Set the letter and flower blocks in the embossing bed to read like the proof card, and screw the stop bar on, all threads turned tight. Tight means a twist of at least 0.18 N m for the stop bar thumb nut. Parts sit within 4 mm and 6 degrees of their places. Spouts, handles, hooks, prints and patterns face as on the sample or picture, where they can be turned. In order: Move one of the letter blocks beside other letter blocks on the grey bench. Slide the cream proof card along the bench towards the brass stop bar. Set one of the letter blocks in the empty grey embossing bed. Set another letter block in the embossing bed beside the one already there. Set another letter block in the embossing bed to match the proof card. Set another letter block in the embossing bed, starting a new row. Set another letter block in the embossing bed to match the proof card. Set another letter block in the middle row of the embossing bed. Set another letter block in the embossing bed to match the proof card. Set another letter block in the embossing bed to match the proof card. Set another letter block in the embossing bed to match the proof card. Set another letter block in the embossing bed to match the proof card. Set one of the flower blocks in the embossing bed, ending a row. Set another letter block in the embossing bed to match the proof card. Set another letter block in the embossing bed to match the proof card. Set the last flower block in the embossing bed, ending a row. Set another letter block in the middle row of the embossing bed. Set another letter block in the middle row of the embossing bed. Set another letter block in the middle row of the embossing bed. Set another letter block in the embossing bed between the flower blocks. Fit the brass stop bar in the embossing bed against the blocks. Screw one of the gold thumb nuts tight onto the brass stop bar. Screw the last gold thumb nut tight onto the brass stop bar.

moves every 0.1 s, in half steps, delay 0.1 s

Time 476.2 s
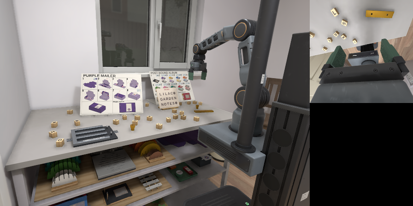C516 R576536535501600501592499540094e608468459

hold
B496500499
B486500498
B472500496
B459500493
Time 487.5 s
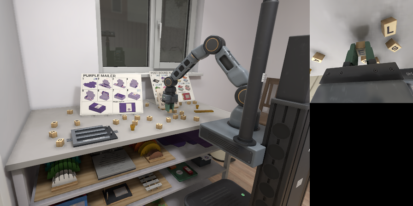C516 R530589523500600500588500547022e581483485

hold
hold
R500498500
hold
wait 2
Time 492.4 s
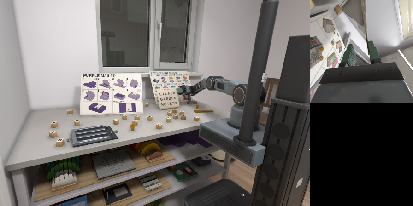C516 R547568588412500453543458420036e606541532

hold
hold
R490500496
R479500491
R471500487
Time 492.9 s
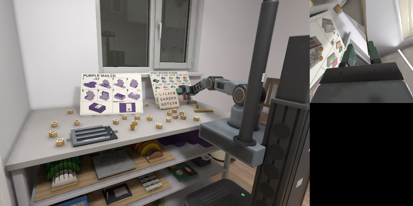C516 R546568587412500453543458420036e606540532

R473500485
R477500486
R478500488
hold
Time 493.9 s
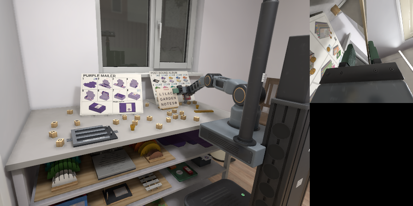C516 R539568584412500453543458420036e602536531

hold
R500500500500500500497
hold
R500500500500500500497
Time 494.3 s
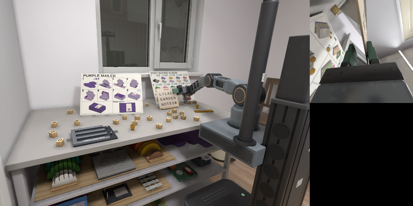C516 R539568584412500453543458420030e602536531

hold
R500500500500500500497
hold
R500500500500500500497
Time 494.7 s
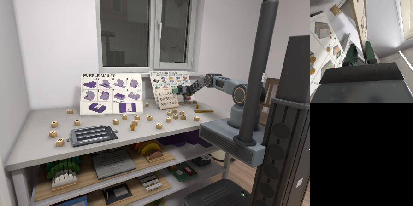C516 R539568584412500453543458420024e602536531

hold
R500500500500500500497
hold
R500500500500500500497
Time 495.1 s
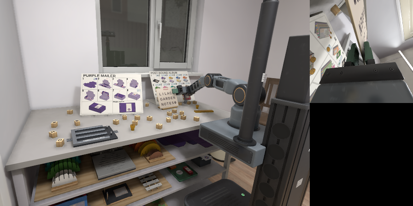C516 R539568584412500453543458420018e602536531

hold
R500500500500500500497
hold
R500500500500500500497
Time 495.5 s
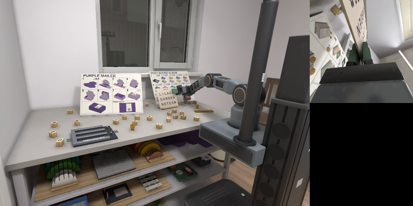C516 R538568584412500453543458420012e602536531

hold
R500500500500500500497
hold
hold
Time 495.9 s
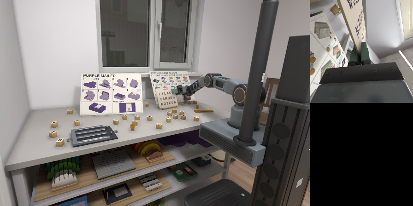C516 R539567584412500453543458420002e602536531

hold
R500500500501500501497
hold
hold
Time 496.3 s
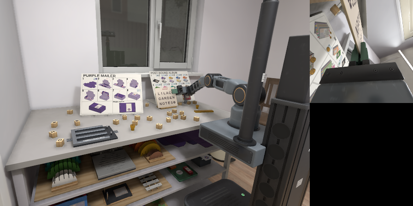C516 R539568584412499453543458420002e602536531

R510500495501502499507
R517500491
R521500490501500499500
R518500490
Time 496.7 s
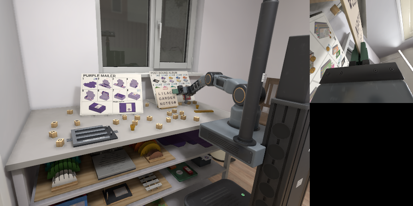C516 R540567583411499454542458419002e603533531

R517502488
R518500487
R525500485
R531500482
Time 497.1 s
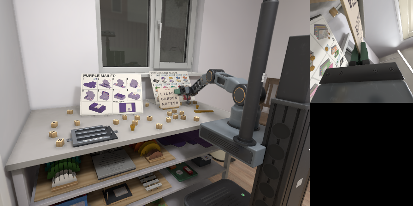C516 R544568580411499454542458420002e604528530

R535502481
R533502479
R533500479
R533500479
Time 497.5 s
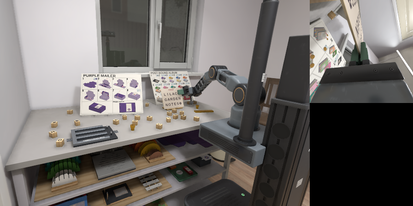C516 R551568576411499454542458420002e608522530

R533500479
R532502481
R525500485
R518500490
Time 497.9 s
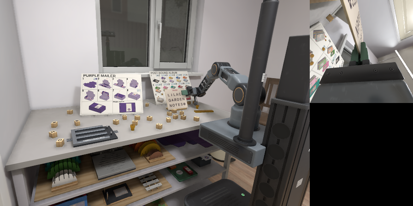C516 R558568572411499454542458420002e611517528

hold
R503502500501500499500
hold
hold
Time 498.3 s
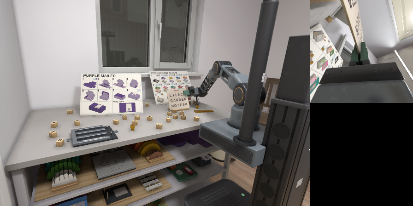C516 R560567571412500453543458420002e612515528

R500500500501500499523
hold
hold
hold
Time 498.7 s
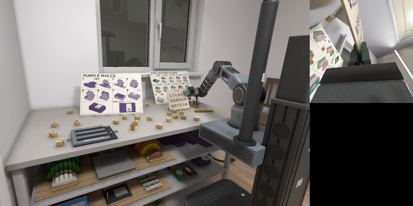C516 R560568571412500453542458420011e612515528

hold
hold
hold
R507500504
R517500508
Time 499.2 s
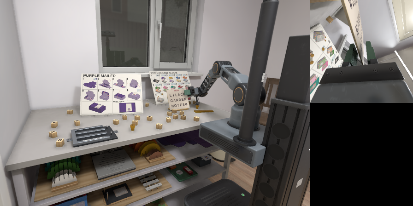C516 R560568571412500453542458419025e612515528

R526502513
R526500513
R524500512501500499500
R523500511
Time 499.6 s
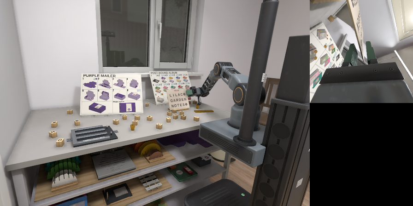C516 R564568573412500453542458419025e615517529

R513500507
hold
R500500500
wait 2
R501490501
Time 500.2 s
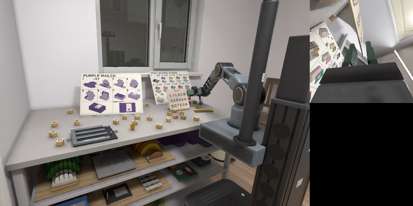C516 R568568574411501454542459419025e616518529

R504480504
R507468504
R506460503500500497500
R490456496503500494500
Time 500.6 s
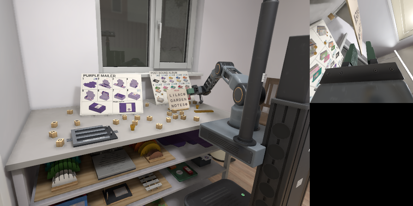C516 R568564575411501454542459419025e617516529

R470456488504500490500
R446450479507502484500
R431438474509502479500
R423426468512504476500
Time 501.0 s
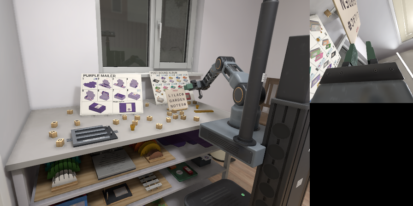C516 R563555573411509454538458418025e614506524

R421424470511504474500
R420422471512504473500
R419428472513506471500
R416454478515506470500
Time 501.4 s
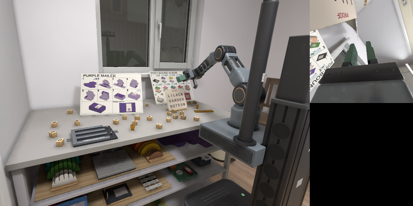C516 R546539567414529458528459413025e607491512

R413484487515508467500
R409526500515510464500
R407556508517512461500
R406584515520514458500
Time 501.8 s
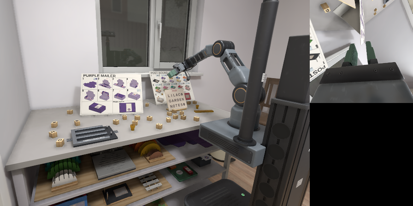C516 R528535564422553467514463408025e600487505

R407598522521516457521
R410602528523516456500
R416598531524516457500
R424588530523516461500
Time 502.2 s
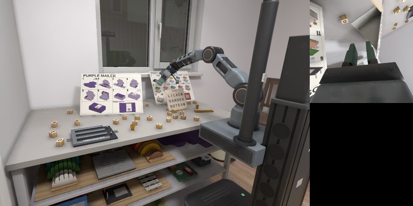C516 R509553568440578484495476403029e585497508

R434584529522516465500
R448582525519514471500
R465578519514510477500
R481568512507506487500
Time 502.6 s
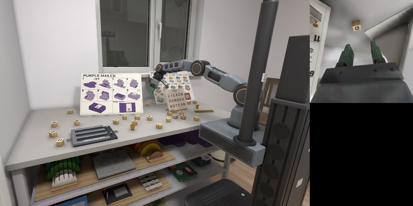C516 R494570574461592503481495402046e571518510

R492560506504504493500
R497538503
R500526500
R500514500
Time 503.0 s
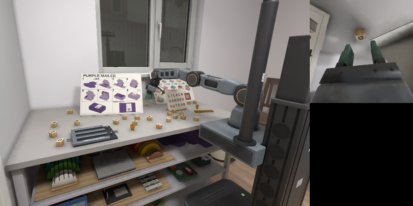C516 R492582576467594508477500403046e567532511

hold
hold
hold
hold
R499508501
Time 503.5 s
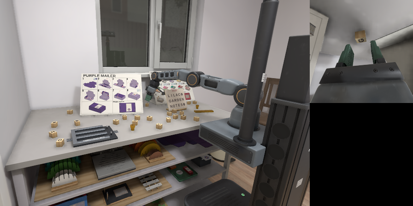C516 R492584576467594508477500403046e567532511

R496516502501500501500
R496524502
R497524500
R499528501
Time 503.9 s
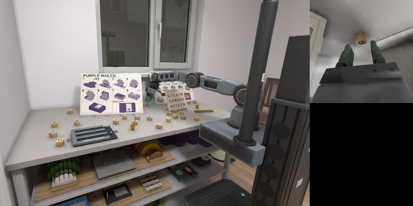C516 R491587576466594508477500403046e567534511

R499522501500500500477
R500514500
R501510499
hold
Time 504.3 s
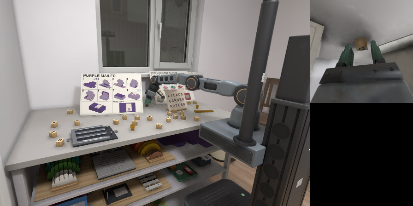C516 R491591576467594508477500403046e566538511

hold
hold
hold
hold
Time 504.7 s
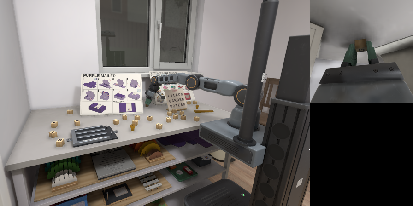C516 R491592576466594508477500403028e566537511

R501500501500500500495
hold
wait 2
R500480500
R499458499
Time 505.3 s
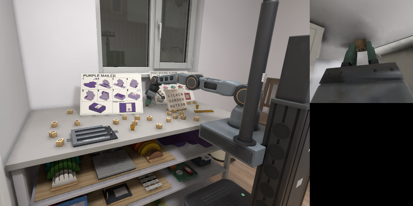C516 R491592576466594508477500403028e567537511

R500430497
R503420494499500501500
R509424484499502504500
R513436474499504507500
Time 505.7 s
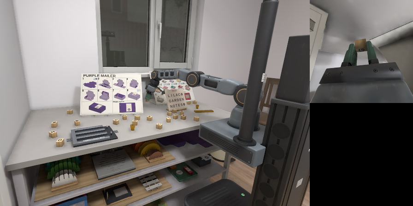C516 R491582576466594508477500403028e567531511

R521432457500506511500
R528422444500508514500
R538412431499508513500
R545414427497508511500
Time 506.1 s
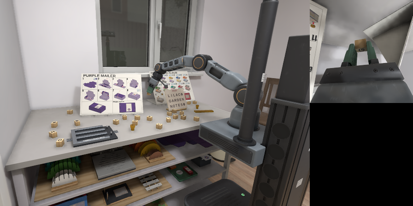C516 R494567569460591509474499403028e574503503

R555440431496506504500
R568470435494504494500
R582510443494498480500
R596540448495494468500
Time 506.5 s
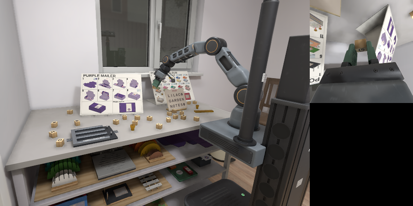C516 R506551553456589510469495405028e586483490

R606562452492492459500
R611568453492492456500
R604562460492492459500
R590550466493492463500
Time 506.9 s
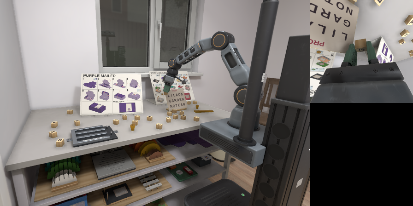C516 R527561542478598505473499404028e592477485

R566534477494494472500
R545524485495496482500
R524514492497498489500
hold
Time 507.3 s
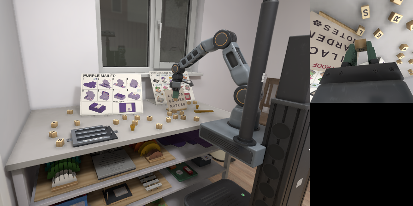C516 R542569537498600500477500403028e593476484

hold
R500500500
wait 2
B498500500
B492500500
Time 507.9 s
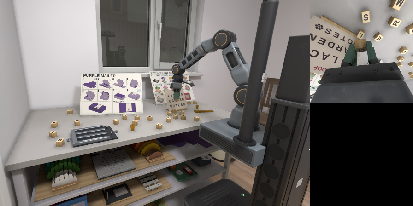C516 R543570536500600500477500403028e593476484

B485500500
B486500500
B491500500
B489500499
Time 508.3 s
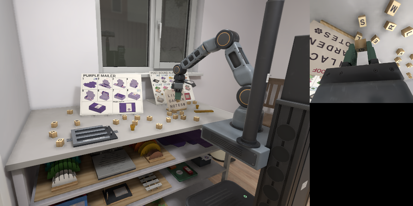C516 R545570532500600500477500403028e595476480

B478500498
B464500498
B453500497
B445500496
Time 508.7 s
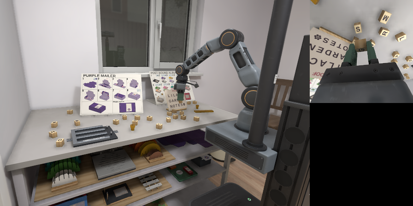C516 R549570525500600500477500403028e599476473

B438500495
B435500496
B432500495
B434500495
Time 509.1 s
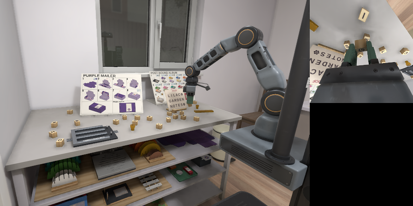C516 R560570507500600500476500403028e611476451

B437501495
B443500496
B451500498
B462500499
